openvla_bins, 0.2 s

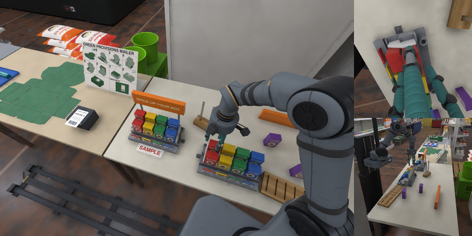R 174 106 730, 0 59 81, -17 -80 58, 54. Base. Camera 816, 0 -59 -81

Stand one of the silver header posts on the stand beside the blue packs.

129 117 125 128 153 161 108 128 128 128
